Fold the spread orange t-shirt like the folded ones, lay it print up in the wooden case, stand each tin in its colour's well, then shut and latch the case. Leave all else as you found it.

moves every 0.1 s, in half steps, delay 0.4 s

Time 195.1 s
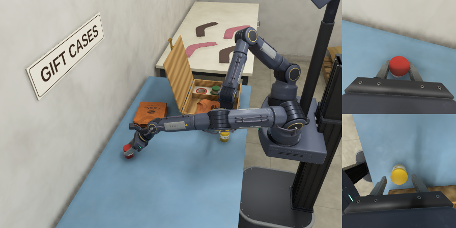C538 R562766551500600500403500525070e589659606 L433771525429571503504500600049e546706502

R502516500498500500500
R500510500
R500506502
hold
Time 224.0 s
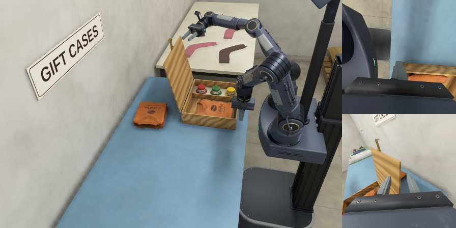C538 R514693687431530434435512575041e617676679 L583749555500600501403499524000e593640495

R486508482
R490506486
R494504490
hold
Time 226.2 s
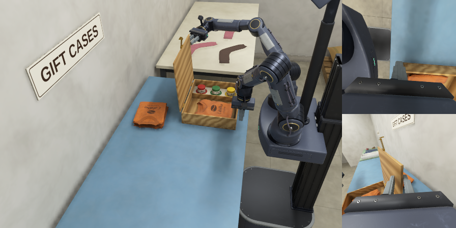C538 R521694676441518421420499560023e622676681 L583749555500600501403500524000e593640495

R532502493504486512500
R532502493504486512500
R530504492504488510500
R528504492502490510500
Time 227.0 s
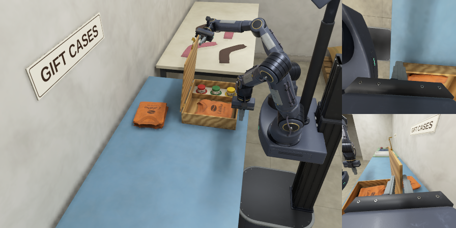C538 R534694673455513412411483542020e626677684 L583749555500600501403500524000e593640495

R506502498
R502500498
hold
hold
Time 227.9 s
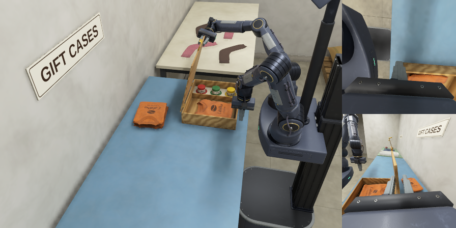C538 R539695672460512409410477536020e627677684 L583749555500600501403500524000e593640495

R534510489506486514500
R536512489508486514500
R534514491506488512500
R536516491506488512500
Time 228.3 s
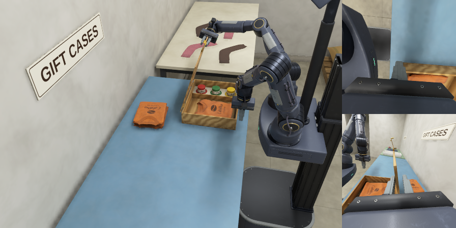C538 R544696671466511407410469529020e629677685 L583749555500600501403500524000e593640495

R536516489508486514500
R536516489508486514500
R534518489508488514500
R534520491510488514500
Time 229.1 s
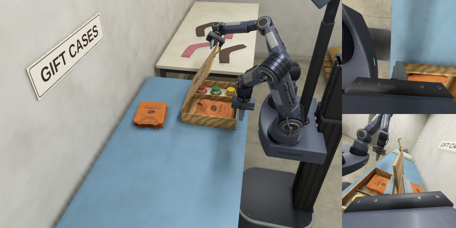C538 R559703667482517403415448507020e636675686 L583749555500600501403499524000e593640495

R530524490510490512500
R530526490510490512500
R530528490512490514500
R530528492512490514500e524506506
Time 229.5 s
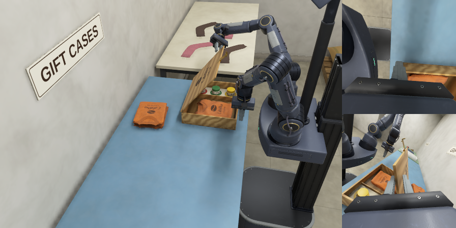C538 R566707665488522403420440496020e639674686 L583749555500600501403499524000e593640495

R528528492512490512503e528514512
R528530492510490512500e528516512
R526530492510490514500e526516510
R524532492512490514500e528518510
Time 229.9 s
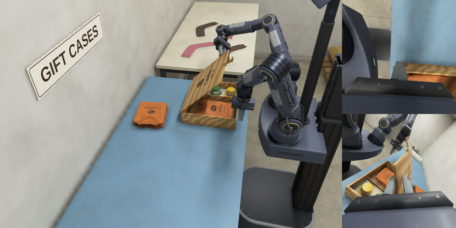C538 R572713663493529405427433485021e643673686 L583749555500600501403500524000e593640495

R524532492512492512500e528518510
R522532494512492512500e528520510
R522532494512492514500e528522510
R520532494512492514500e528524510
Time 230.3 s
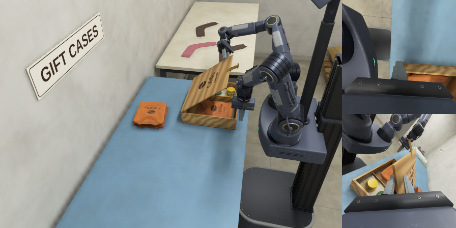C538 R578720662497537407436428474024e649677688 L583749555500600501403500524000e593640495

R520534494512492512503e528526510
R518534494514492512500e528526508
R518536494514492514500e530528508
R516536494512494514500e528530508
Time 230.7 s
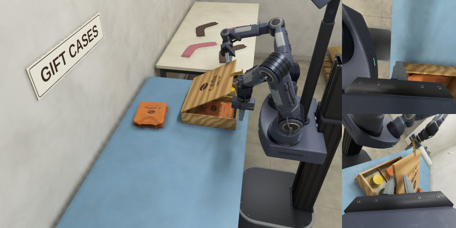C538 R582727661498544410445424464024e656682691 L583749555500600501403499524000e593640495

R516534494512494512500e528530506
R514536494514494512500e530536506
R512536494514494514500e530540506
R512536496512496514500e528544506
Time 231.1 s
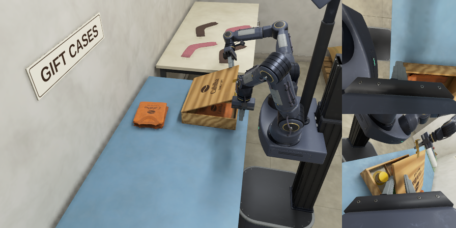C538 R586735660498553415456423453027e662688693 L583749555500600501403499524000e593640495

R512538496510498514500e528546504
R510536496510498512500e524550504
R508532498510498512500e522548502
R506526498508498510500e518536500
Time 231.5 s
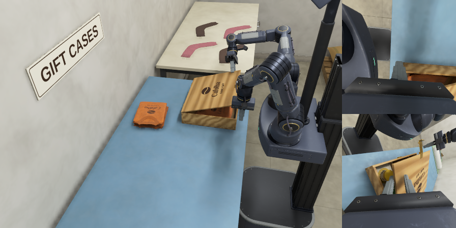C538 R589742659496560420464424445027e666694694 L583749555500600501403500524000e593640495

R504522498504498508500
R502516498502500508500
R502512498502500506500e512514498
R502506498e504512500
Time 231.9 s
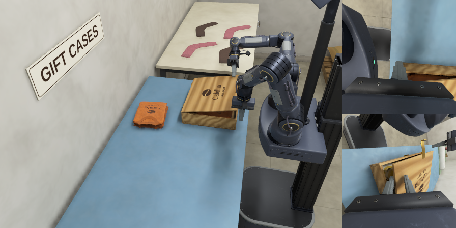C538 R590750659491566425473426438027e673706695 L583749555500600501403500524000e593640495

hold
hold
hold
R502504500502500502500
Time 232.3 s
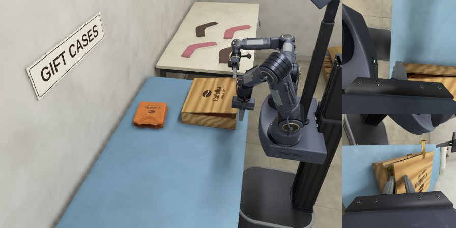C538 R591752659488566426476426437027e675709694 L583749555500600501403499524000e593640495

R502506500e502516500
R502506502502500504500
R502506502
R502506500500500504500e504518500
R502506500e504524500
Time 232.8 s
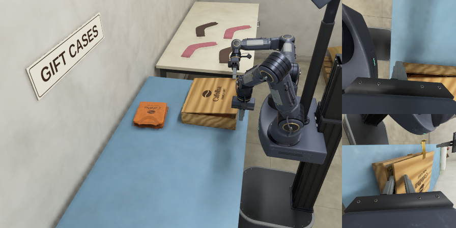C538 R591753659488567427477426437027e676711694 L583749555500600501403499524000e593640495

R502506502502500504500e504518498
R502506502e506516498
Re500506500
R500502498
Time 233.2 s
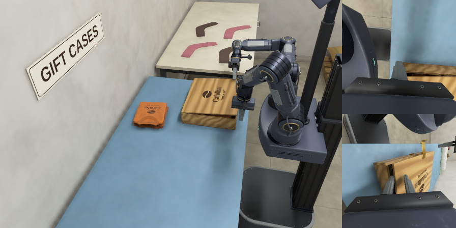C538 R591754660486567427479426436027e677714694 L583749555500600501403499524000e593640495

hold
hold
hold
R500502498e498510500
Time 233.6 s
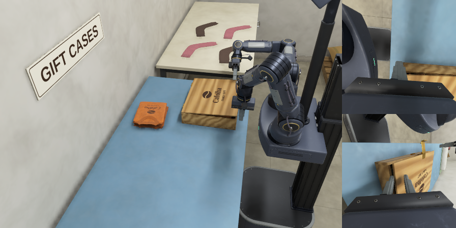C538 R591755660486567427480426436027e677716694 L583749555500600501403499524000e593640495

Re498518500
R500504498e502526498
R500504498e502526498
R500504498e500524498
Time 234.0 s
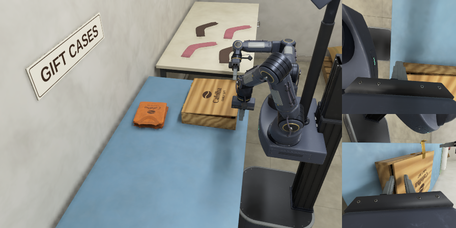C538 R591755660486567428480426436027e677716694 L583749555500600501403499524000e594641495

R500506498e500524498
Re500522498
R500504498
R500504498
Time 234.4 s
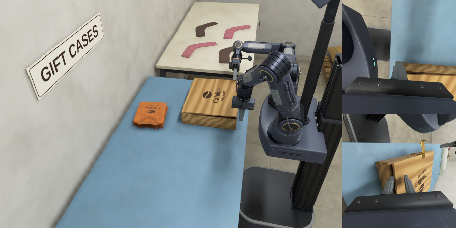C538 R591756660485567428480426436027e677722694 L583749555500600501403499524000e593640495

R500500498
hold
hold
hold
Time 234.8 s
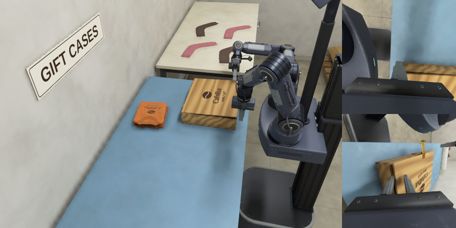C538 R591756661485567428480426436027e677725693 L583749555500600501403499524000e593640495

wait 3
R500502498
hold
R500502500
hold
R502502500
R502502500
R502504500
hold
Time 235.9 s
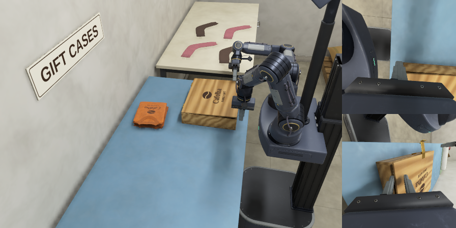C538 R591757661485567427480426436027e677725693 L583749555500600501403499524000e593640495

hold
R502504500
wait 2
R502506502
hold
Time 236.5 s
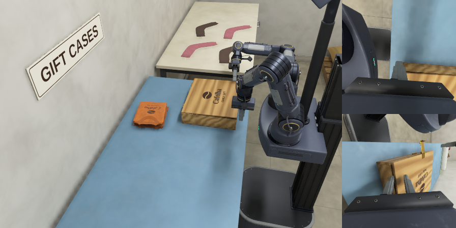C538 R592757661485567427480426436026e677725693 L583749555500600501403499524000e593640495

hold
hold
R502500500 L502502506
R502498504 L506502514
R502496508 L508502524
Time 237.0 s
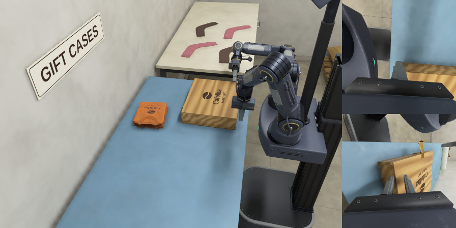C538 R592758662485567427480426436027e677725693 L583749555500600501403499524000e593640495

R502494508 L509502532
R502490506502502498500 L511502538
R500486502504504496500 L513502540
R498480500506508494500 L511502540
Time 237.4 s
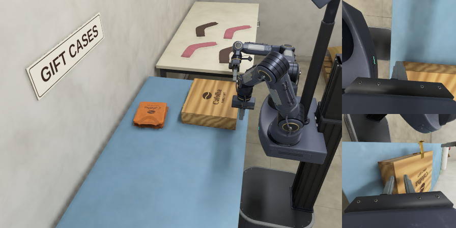C538 R592757663485567427480426436027e677725693 L584749558500600501403499524000e591641498

R496476500508510494496 L511502540
R494476498508512492500 L513500542
R492480496508514492495 L513500542
R490486496512514490497 L513502544
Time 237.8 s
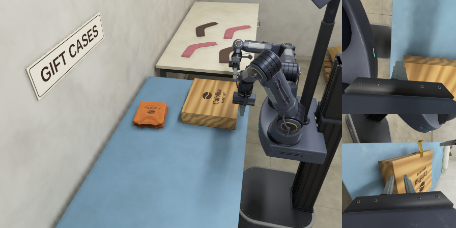C538 R592755664485569429477428435027e677723693 L586749565500600500403499524000e587642503

R488496496514516488495 L513502542
R484502488514520486495 L513502542500500500500
R482504480516522484495 L511502542
R478506474518524482496 L511502540
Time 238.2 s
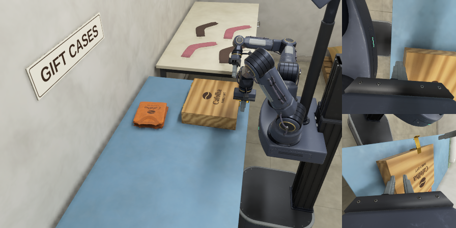C538 R590749663483574435466434433020e678716694 L588749575500600500403500524000e583643511

R476506472516524484497 L511502540
R476506470516522484497 L513502540
R477508468518522484497e454454499 L513502542
R474508470518524484500 L513504542
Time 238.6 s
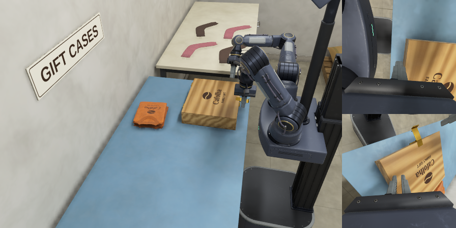C538 R587750660483583447449447432011e675706694 L591749584500600500403500524000e580645521

R476508474516524484500 L511506540
R478508476514518486500 L511508540
R478510480512514488500 L513510542
R478512482508512492500 L513512540
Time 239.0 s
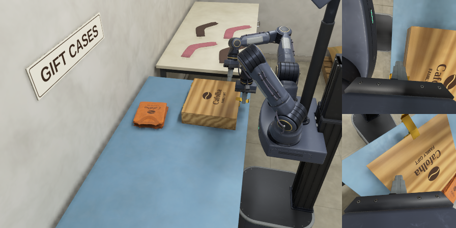C538 R580751653487592464430465438000e664693694 L594750595500600500403500524000e579648532

R478512484508512492500 L511512538500500500500e493520538
R480514486508510492500 L511510536
R482514488508510494500 L509510532
R488512492506508496500 L510508526
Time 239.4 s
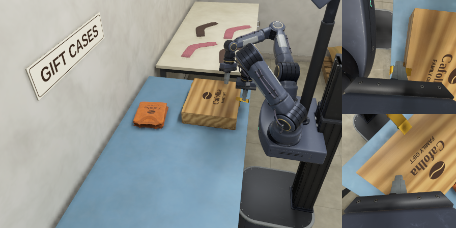C538 R575753649491596473420477444000e653686693 L596752604500600500403500524000e579651541

R492508494504504496500 L508506518
R496504496502502498500 L504504508
hold
hold
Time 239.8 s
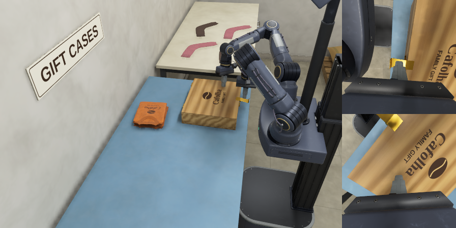C538 R571756646494598479415484449000e644684691 L598754612500600500403500524000e578655548

hold
R500506498
R500510496
R500512496
R502512496
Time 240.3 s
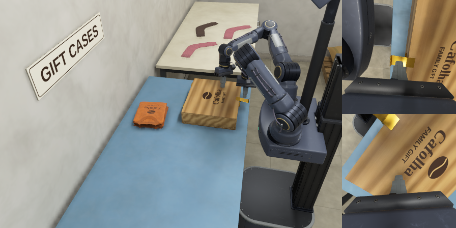C538 R571757646495598480415486450000e643684691 L599754613500600500403500524000e579655549

R502514496
hold
R502512496
hold
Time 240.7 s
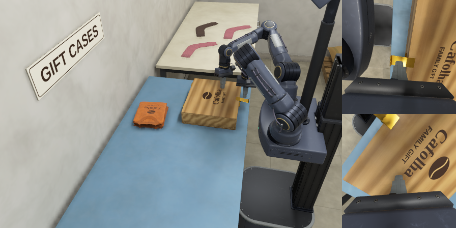C538 R570758646495598480415485450000e642685691 L599754613500600500403500524000e579655549

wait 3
L502504500502500506500
L502510500504500512500
L504512498506500516500
L502512498504500518500
L504510500504500518500
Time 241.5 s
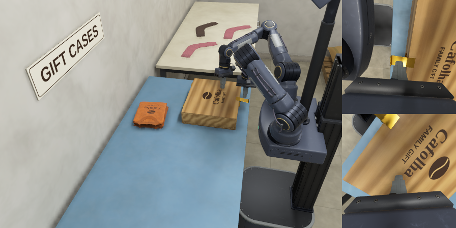C538 R570758646495598481415486450000e642685691 L599754613500600500403500524000e579655549

L502512500504500516500
L502512498506500516500
L502510498504500516500
L504506500502500510500
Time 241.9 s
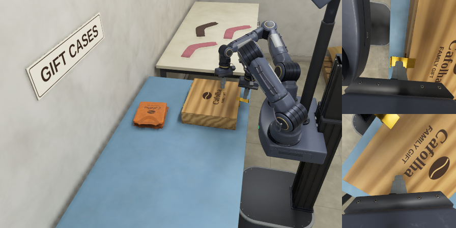C538 R570758646495598481415486450000e642685691 L599756613487599503404487524000e586652553

L502502500
hold
hold
L500502498
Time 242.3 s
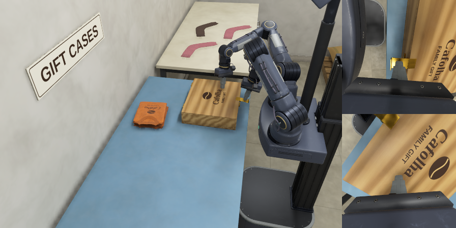C538 R570758646495598481415486450000e642685691 L600758613475597506406475524000e591650556

L500506498
L498510498502500500500
L500510498
L502510498
L502510498
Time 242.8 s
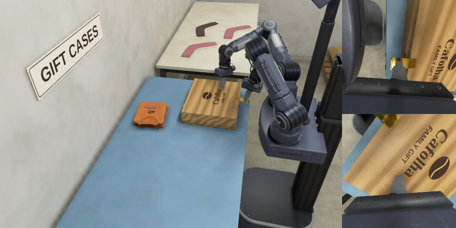C538 R570758646495598481415486450000e642685691 L600758613475597506406474524000e591650556

L502508498
L502508500
L502510500
L500510500
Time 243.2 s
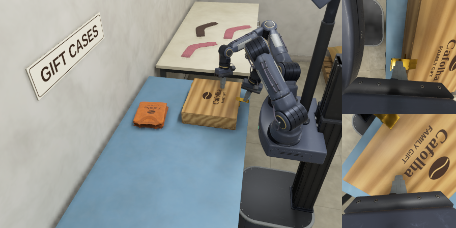C538 R570758646495598481415486450000e642685691 L600760613475597507406474523000e591651556

L500508498
L498508498
L498508498
L498510500
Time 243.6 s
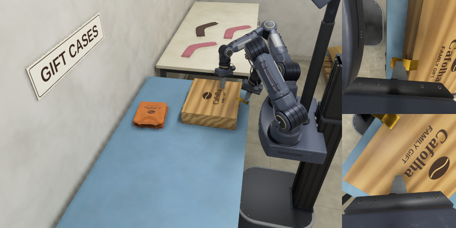C538 R570758646495598481415486450000e642685691 L600762613475597507406474523000e591651558

L500510500
L500510500
L498510498
L498512498
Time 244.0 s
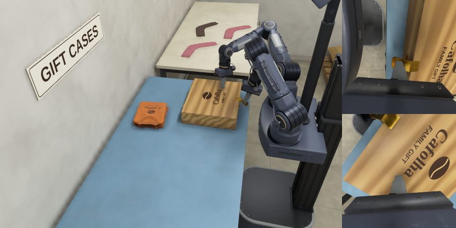C538 R570758646495598481415486450000e642685691 L600763613475597507406474523000e591652558

L498512500
L496512500
L496510500
L494510500
